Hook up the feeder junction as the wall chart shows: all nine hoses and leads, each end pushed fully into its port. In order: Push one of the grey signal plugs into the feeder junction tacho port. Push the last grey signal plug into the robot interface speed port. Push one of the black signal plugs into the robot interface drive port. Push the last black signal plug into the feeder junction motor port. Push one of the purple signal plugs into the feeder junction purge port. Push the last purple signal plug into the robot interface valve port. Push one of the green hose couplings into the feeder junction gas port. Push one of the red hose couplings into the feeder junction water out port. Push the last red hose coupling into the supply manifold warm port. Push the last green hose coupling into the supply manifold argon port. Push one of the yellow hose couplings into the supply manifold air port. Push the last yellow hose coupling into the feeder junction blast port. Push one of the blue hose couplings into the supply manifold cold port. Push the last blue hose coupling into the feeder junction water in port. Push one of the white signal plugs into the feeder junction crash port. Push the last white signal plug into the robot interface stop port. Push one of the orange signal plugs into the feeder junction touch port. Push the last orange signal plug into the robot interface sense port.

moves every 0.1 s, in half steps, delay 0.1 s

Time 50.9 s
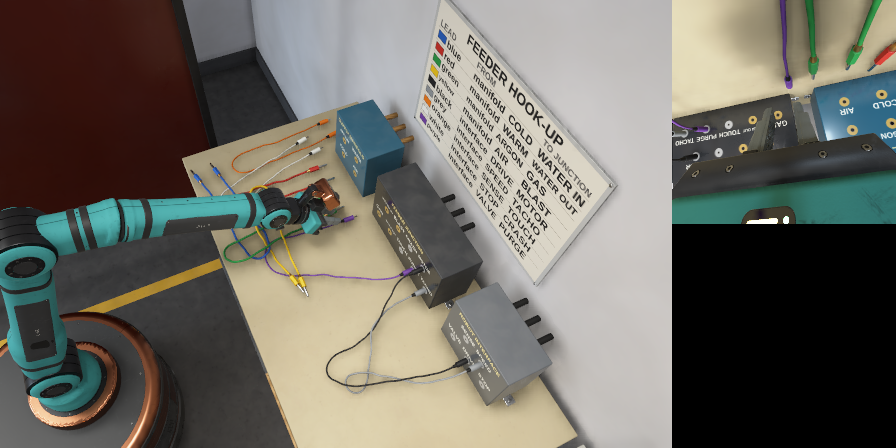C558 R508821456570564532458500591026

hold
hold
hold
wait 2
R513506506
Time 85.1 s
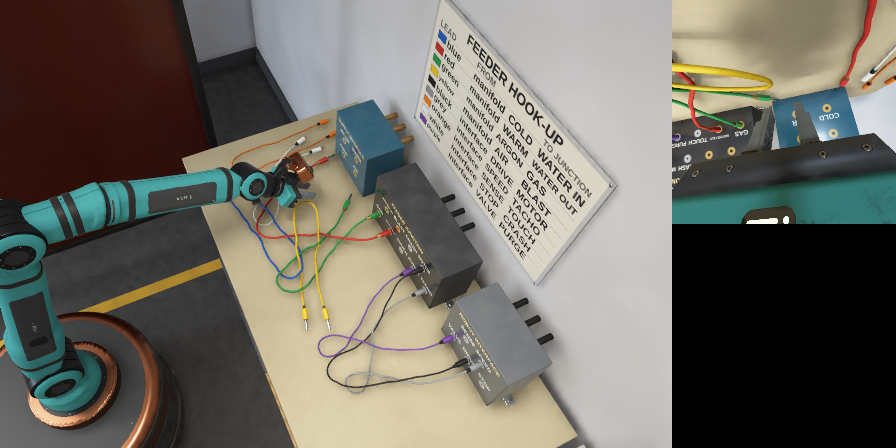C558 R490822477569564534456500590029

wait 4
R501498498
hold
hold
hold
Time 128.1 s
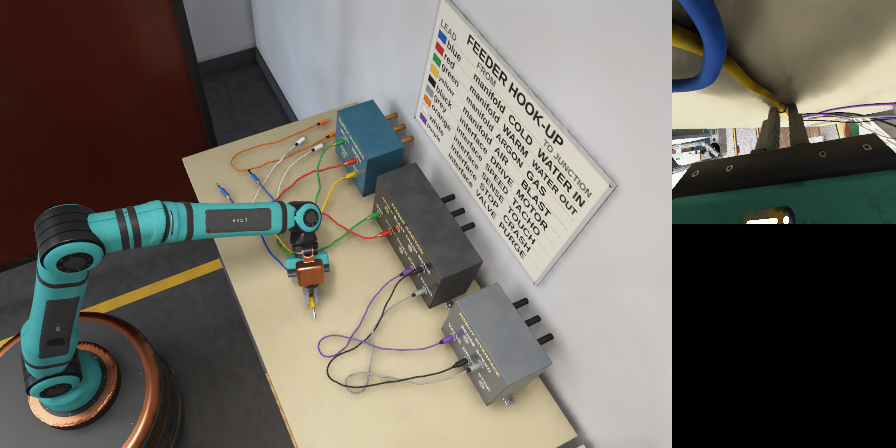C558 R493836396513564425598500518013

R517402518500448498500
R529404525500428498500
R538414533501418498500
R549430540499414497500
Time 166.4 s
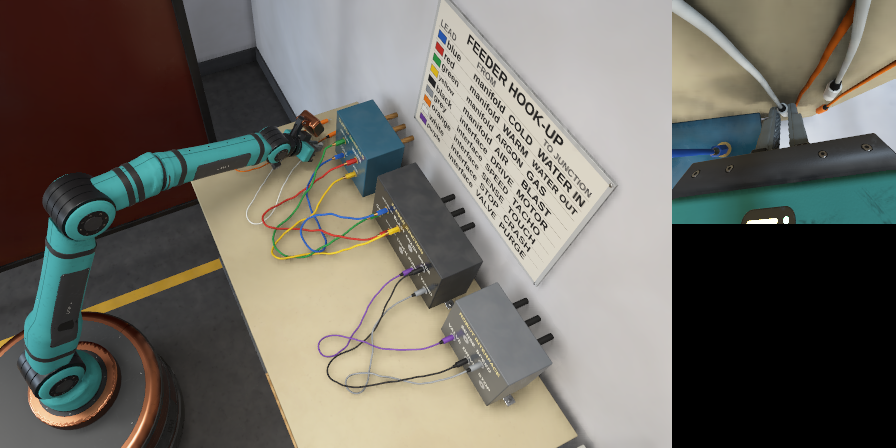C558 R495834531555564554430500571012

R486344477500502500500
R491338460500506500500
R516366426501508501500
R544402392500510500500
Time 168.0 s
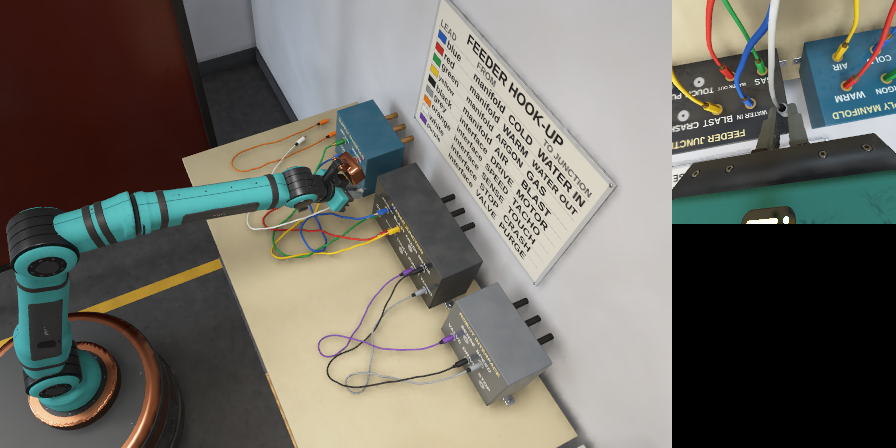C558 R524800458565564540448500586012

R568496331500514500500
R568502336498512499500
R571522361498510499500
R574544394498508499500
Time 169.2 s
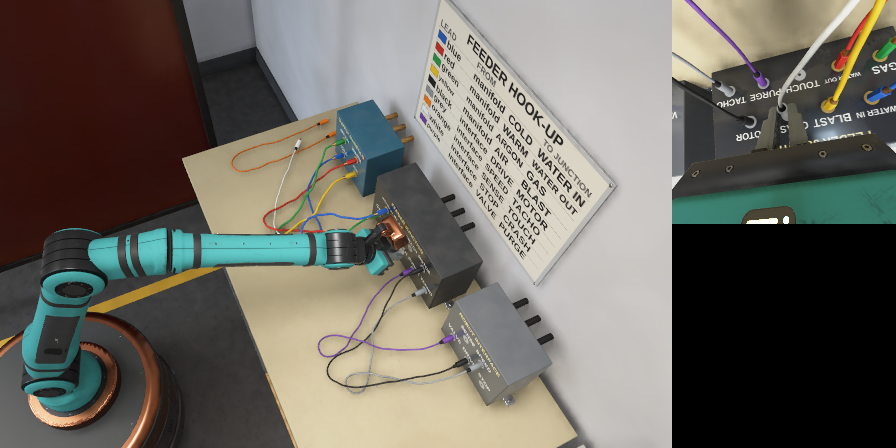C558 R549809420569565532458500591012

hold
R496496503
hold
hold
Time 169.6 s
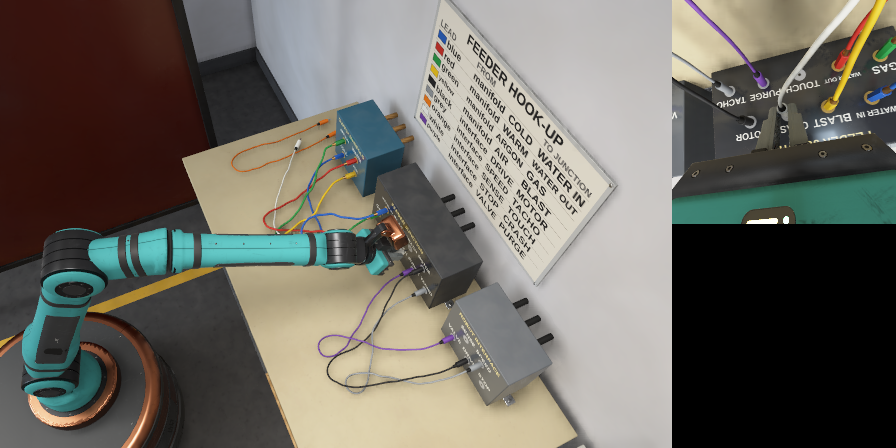C558 R549809420569565532458500591012

hold
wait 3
R499496502
R503496504499500502500
R506496505
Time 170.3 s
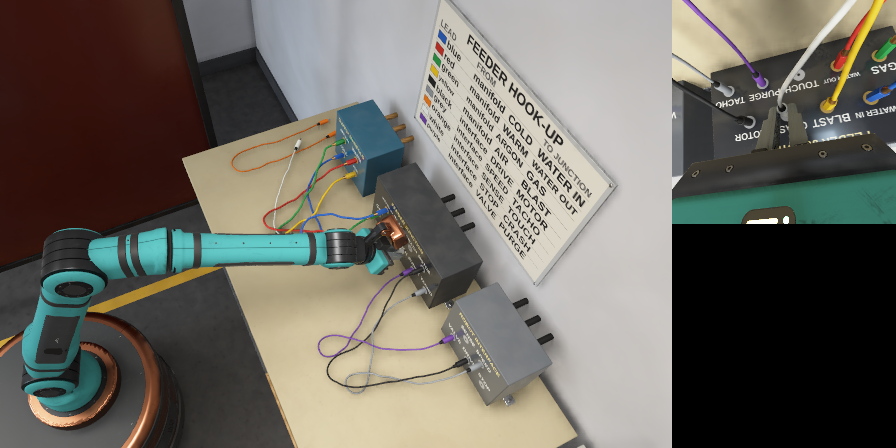C558 R549809420569565532458500591012

R511496505
R511494505
R510496507
R510496507
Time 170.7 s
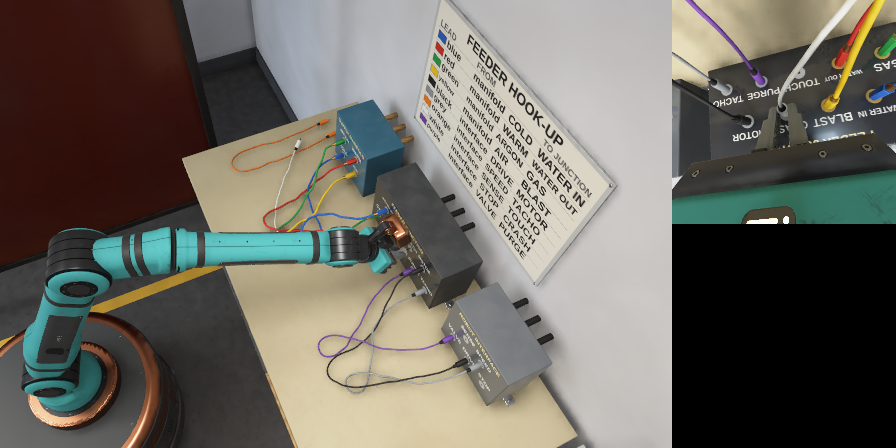C558 R551809421568566532458500591012

R510496507
R512496508
R514498509
R514498509
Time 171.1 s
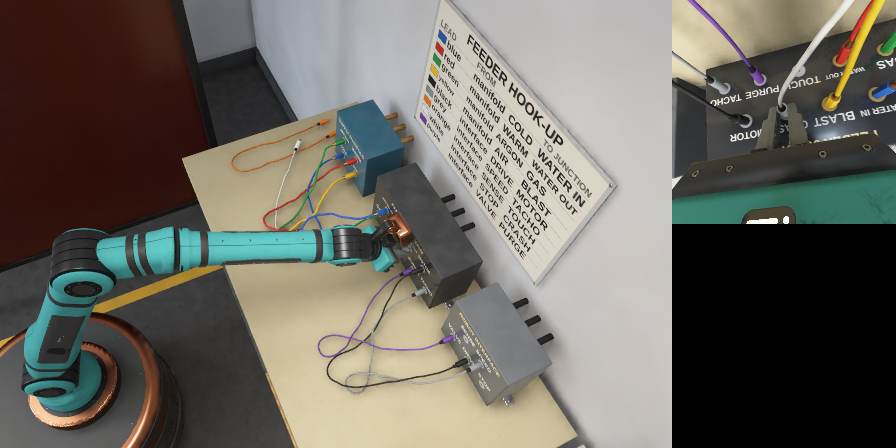C558 R552809422568566532458500591012

R514498509
R515498509
hold
R506496505
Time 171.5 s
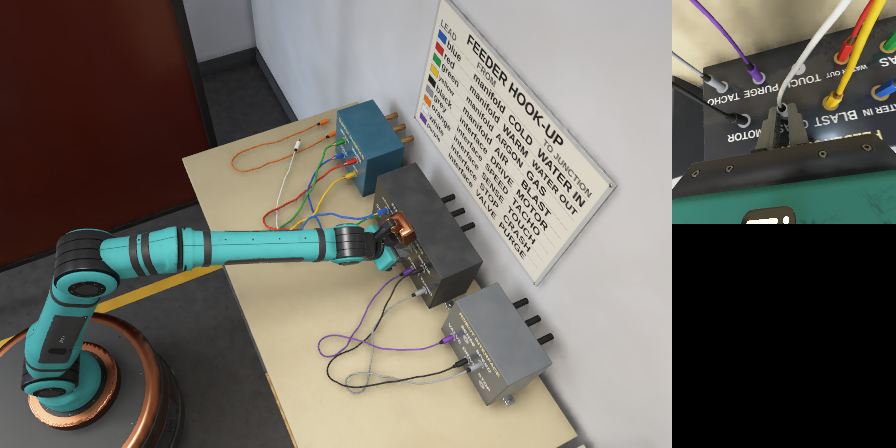C558 R554809422568566532458500591012

R501496503
R497496501
R496496500
R494496499
hold
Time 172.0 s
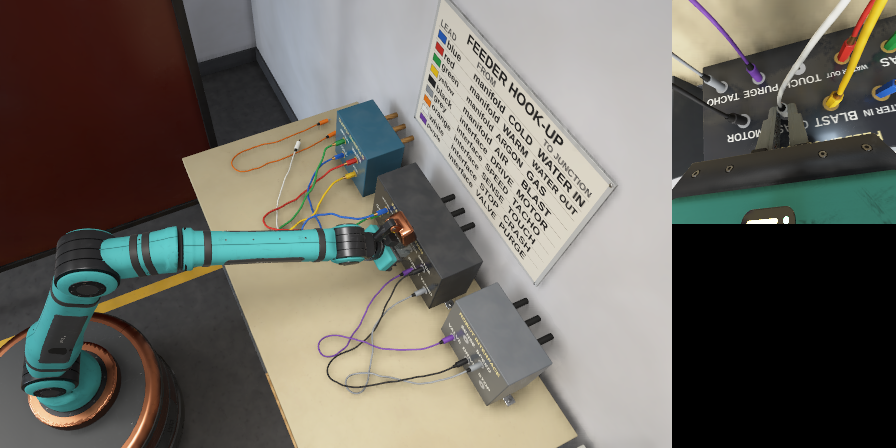C558 R554809422568566532458500591012

hold
hold
R494496499500500500514
hold
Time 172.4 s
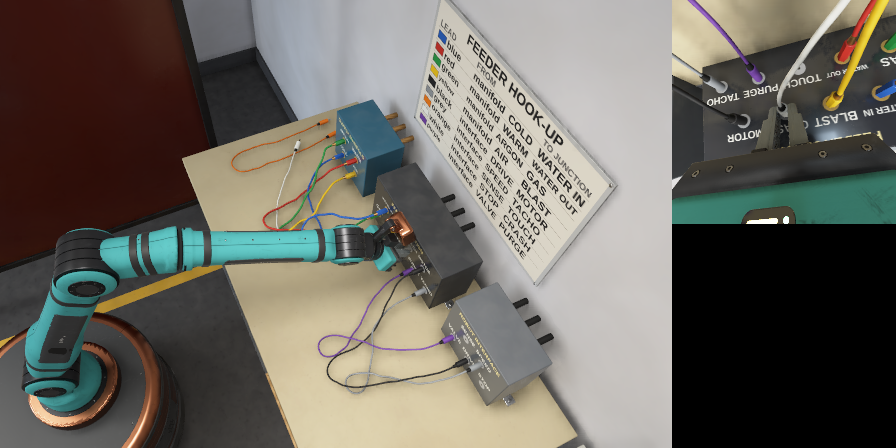C558 R554809422568566532458500591012

hold
hold
R490486498
R475466493
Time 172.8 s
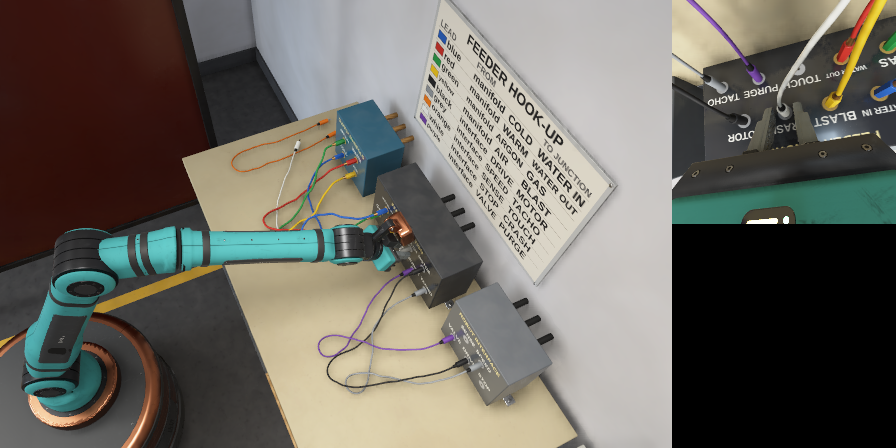C558 R553809422568566532458500591026

R446448506500496500500
R414442537500488500500
R392454580500474500500
R383474619500460500500
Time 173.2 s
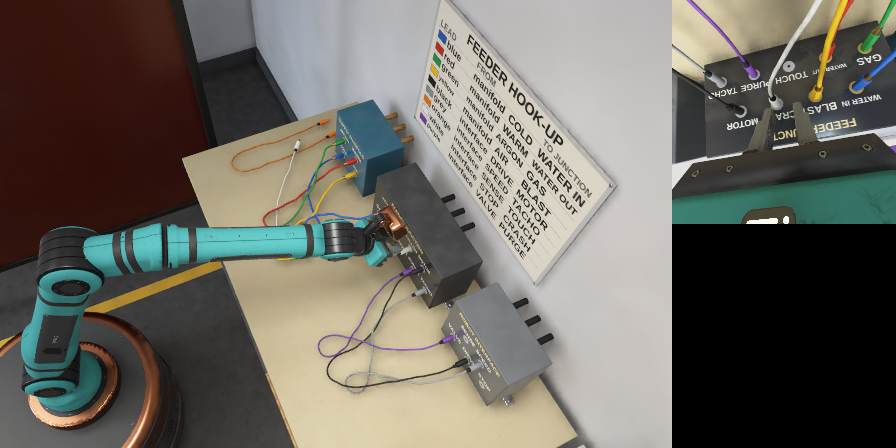C558 R545802425567566534455500589026

R381494641500446500510
R380506654500436500500
R377508660501428498522
R374508661503422500500
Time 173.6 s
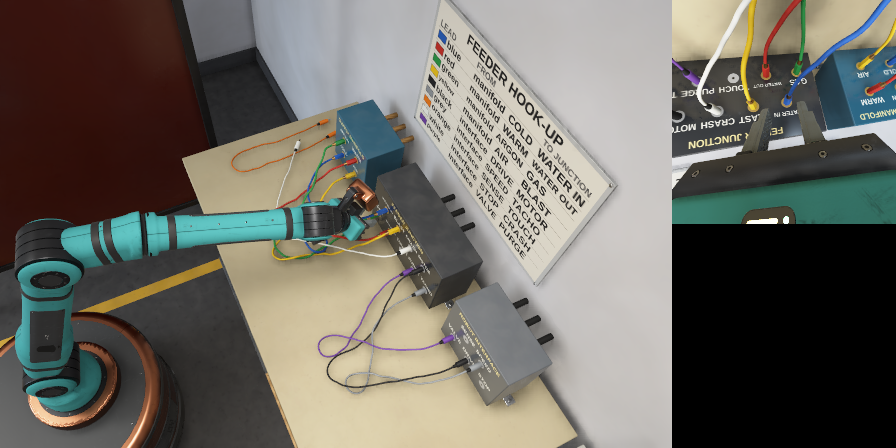C558 R527802445556566550433501574047

R373506661503418500508
R371504659503416500500
R369504659503418501500
R371504657503420501500
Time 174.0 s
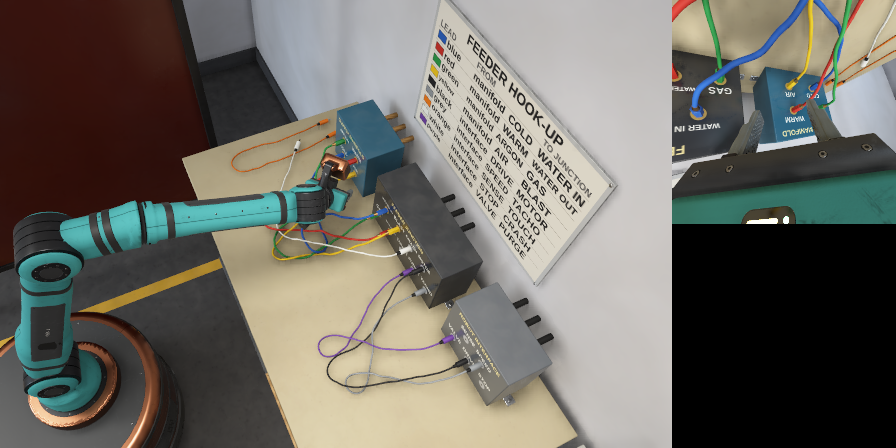C558 R508803470531565569408501540060

R373504652503426501500
R377504648502434501500
R393508628502448502500
R415518600502462502500
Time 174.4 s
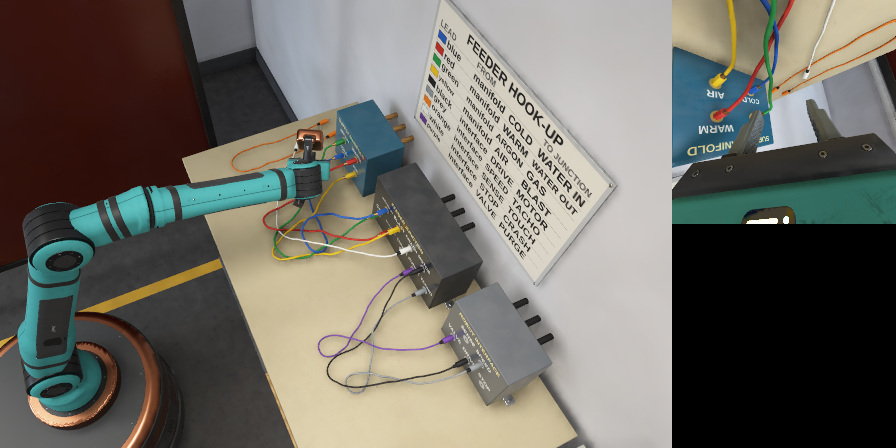C558 R489804493503565576400501503060

R444524566502474502500
R468518536
hold
hold
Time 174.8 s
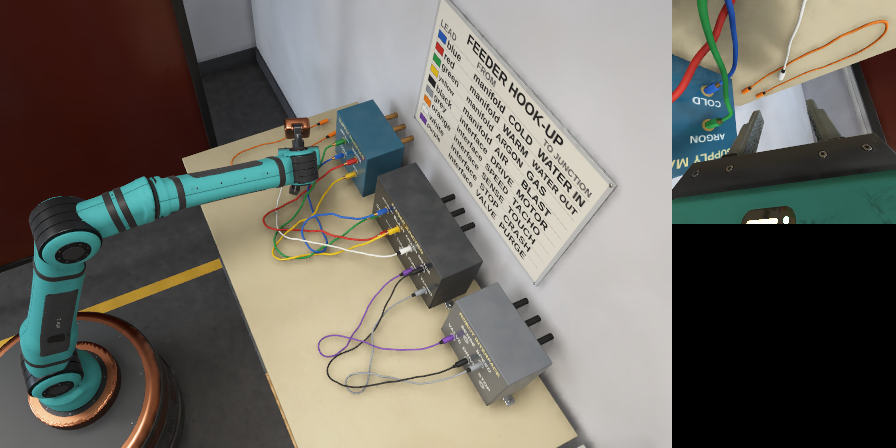C558 R480807504492565576401500489060

hold
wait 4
R498500498
hold
hold
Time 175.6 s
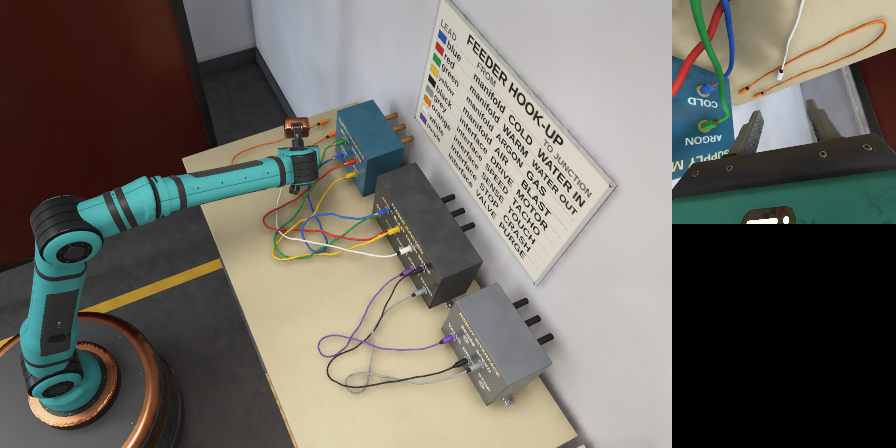C558 R480808504491564576401500488060

hold
hold
R495504522500504498492
R495512546500510498464
R491524579500520500500
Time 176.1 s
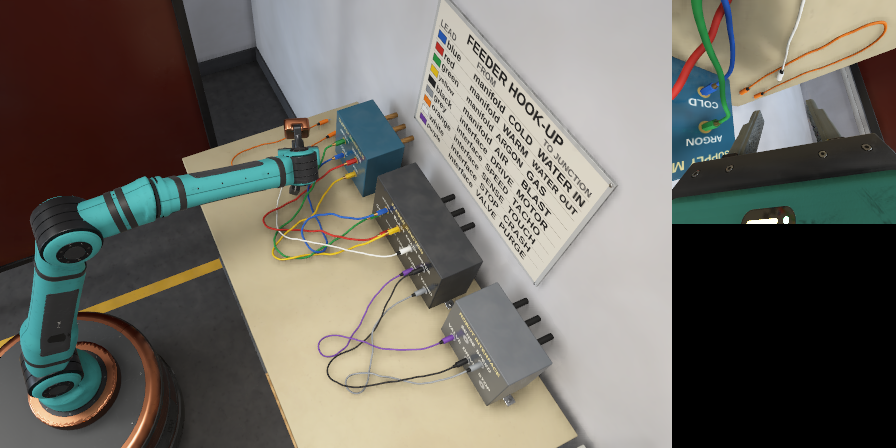C558 R480808505491564576401500489052

R490532601500528500489
R489540616500536500500
R490548616500540498500
R491568598500540498500
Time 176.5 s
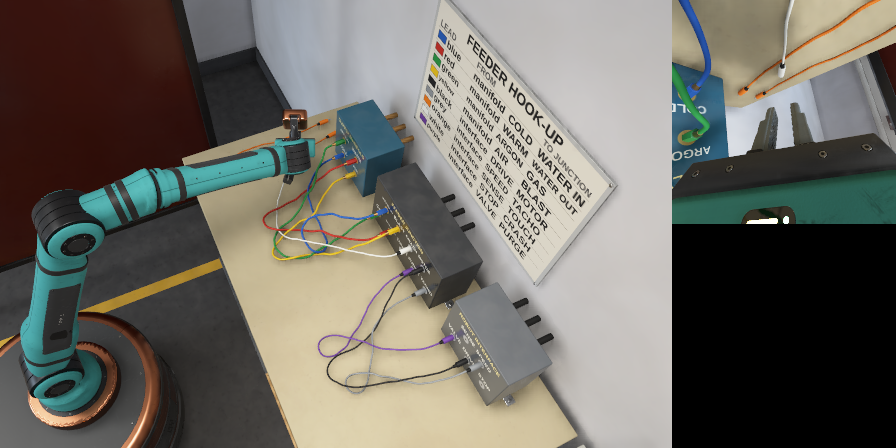C558 R479813518500565576400500501020

R493586573502536498500
R495596543502526500500
R497592519502516500500
R497574505
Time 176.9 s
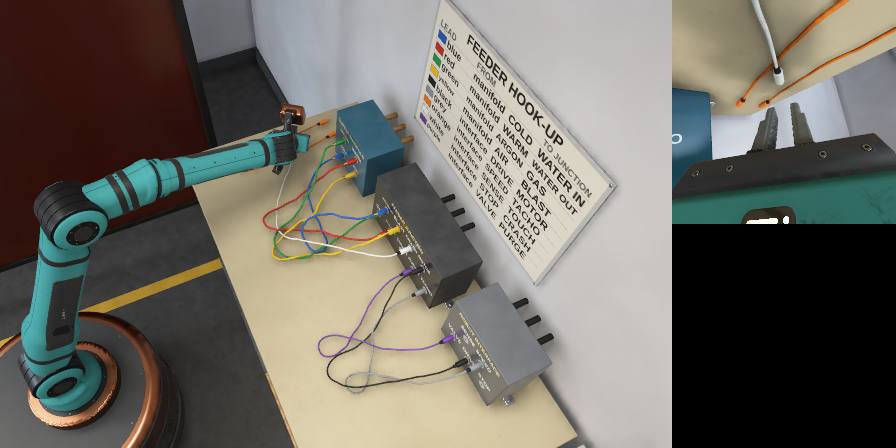C558 R478825532516564575402500520020

R500552498
R499530496
hold
hold
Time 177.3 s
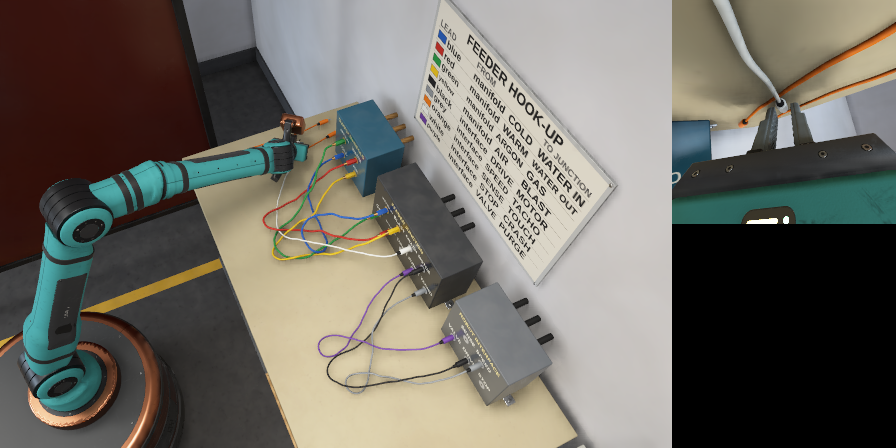C558 R478835533518564575403500523020

hold
hold
R498498499500500500481
hold
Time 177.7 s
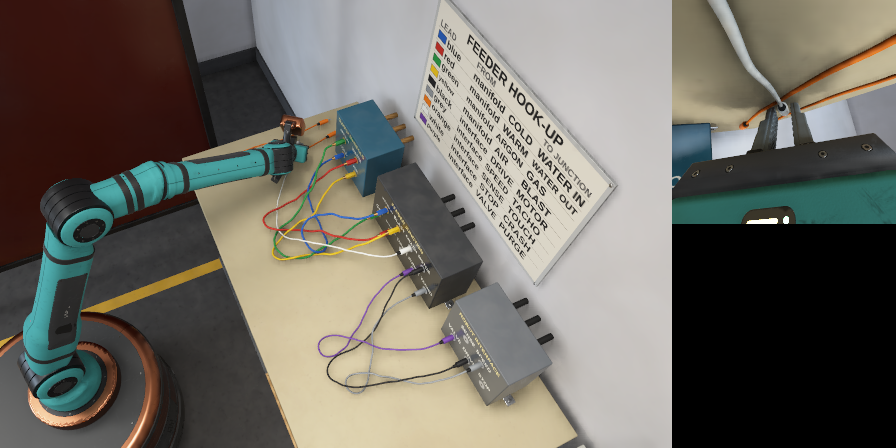C558 R478836532518564575403500523020

hold
hold
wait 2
R499470496
R496438493
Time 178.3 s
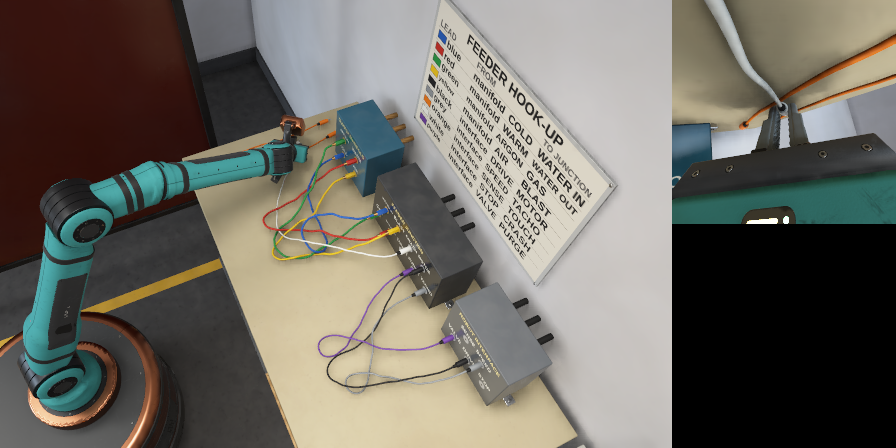C558 R478836532518564575403500523013

R493388489
R490352484500502500500
R490328476500506500500
R495324462500508500500
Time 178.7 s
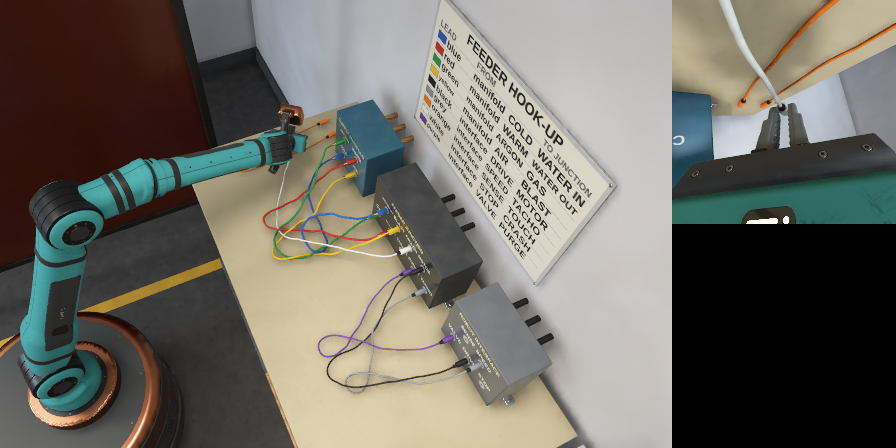C558 R477820531518564575403500524013

R519344429500512500500
R547376397500514500500
R575414367500516500500
R592442349499516498500
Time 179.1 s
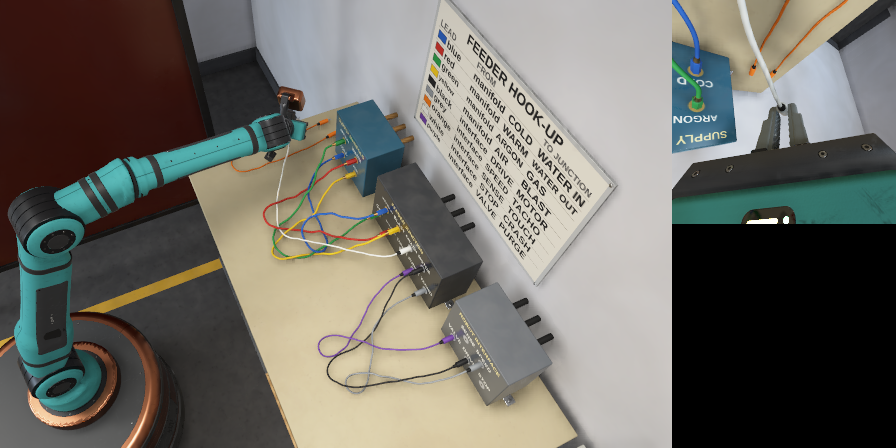C558 R480797520523564573405500530013

R599460340500518500500
R602470336499518498500
R601474335500520500500
R597480334499522498500
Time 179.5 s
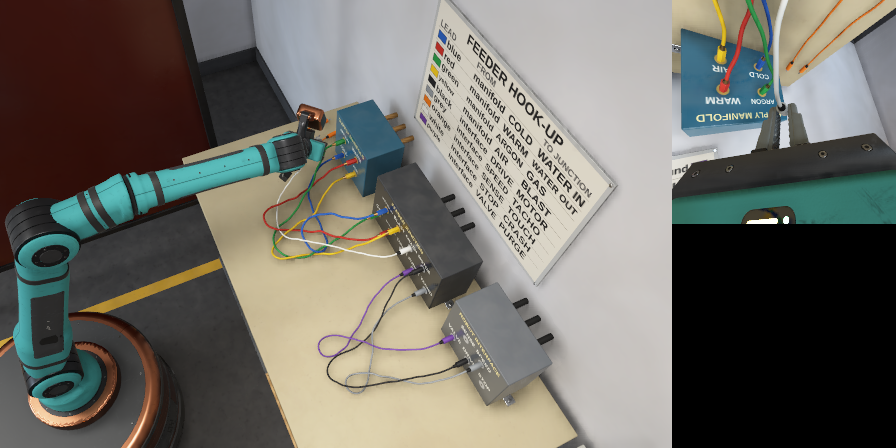C558 R496791496529564571408500538013

R595486331499522498500
R593492329499524498500
R593494328499524498500
R592496328500524500500
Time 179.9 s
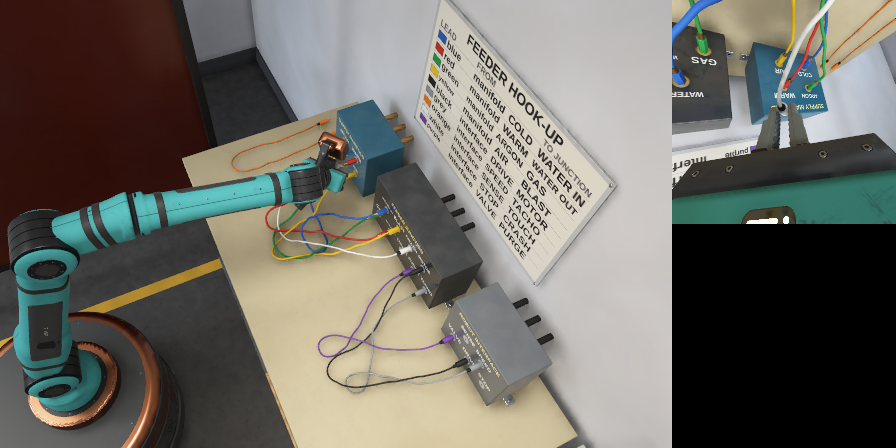C558 R511789470537564567413500549013

R592498329500524500500
R591498328500524500500
R591498326499526498500
R591498327499526498500
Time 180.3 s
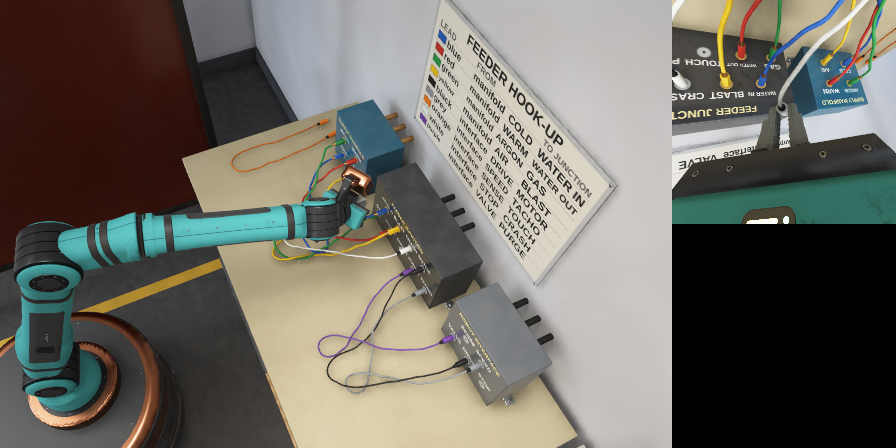C558 R526789443545564562419499559013

R590498328499526498500
R589498328499526498500
R591496327499524498500
R590498327499524499500
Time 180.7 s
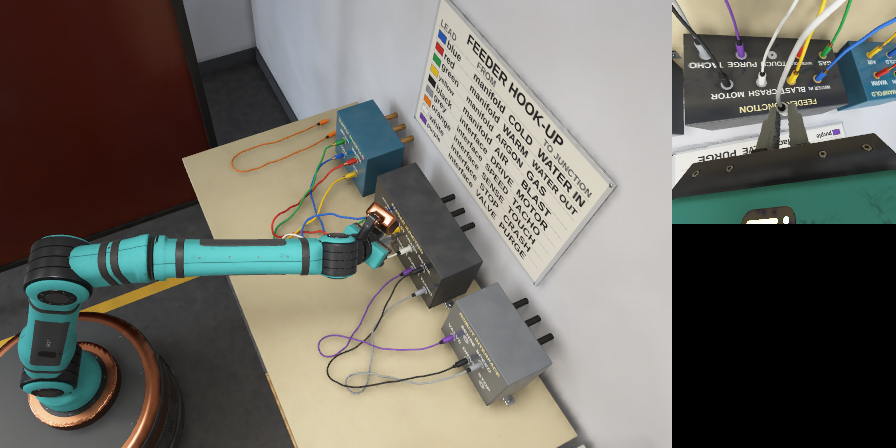C558 R540789416553564556428500570013

R590498327500524500500
R590500329500524500500
R590506329499524499500
R589512330498522499500
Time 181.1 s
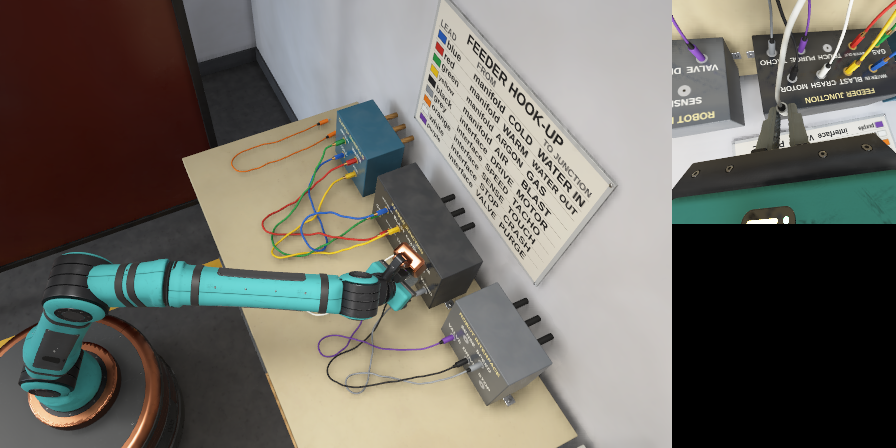C558 R554789389560564549437499578013

R588520328498522499500
R588526329498520499500
R587532332500520500500
R586540334500518500500
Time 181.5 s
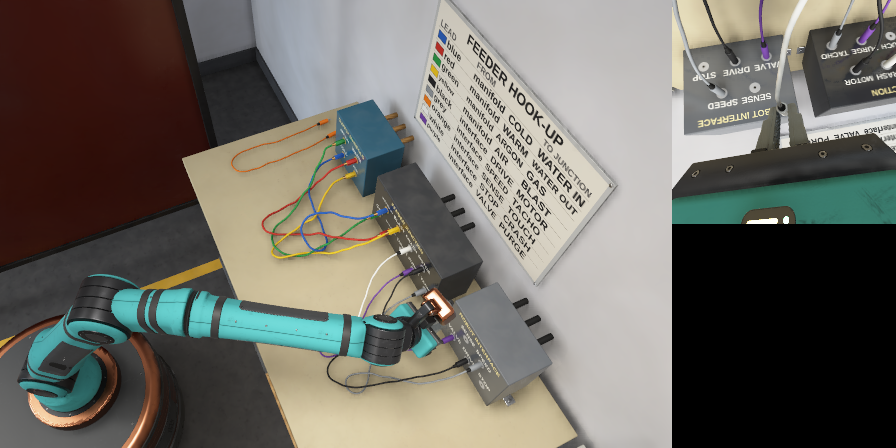C558 R569793363565564541446500584013

R584560345501518498500
R578584363499516497500
R565616408499514497500
R548638451498510499500
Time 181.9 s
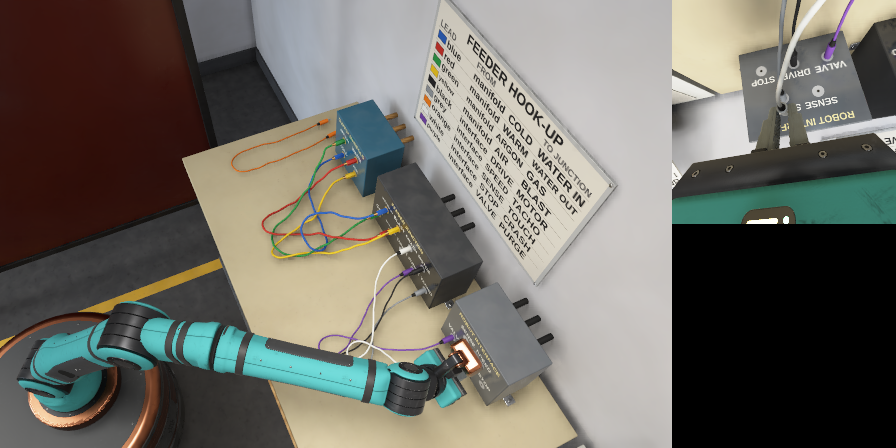C558 R582803339568564536454499589013

R532630485
R522608500498504499500
R512566503
hold
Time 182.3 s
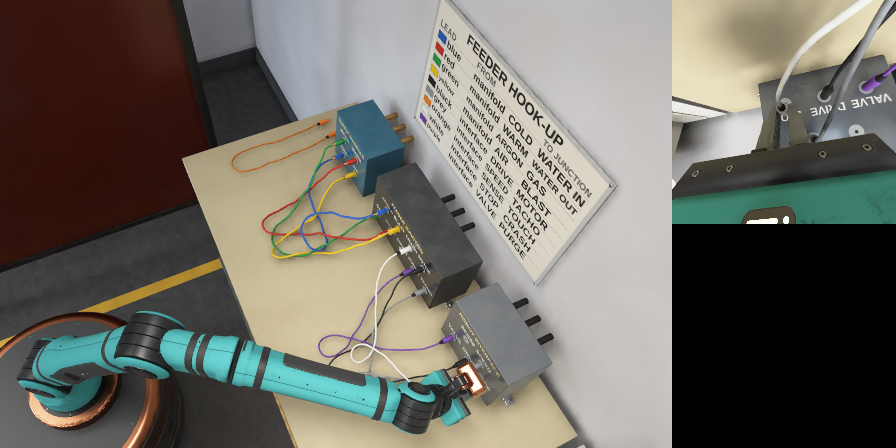C558 R588822335570564533457500590013

hold
hold
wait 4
R497494501
hold
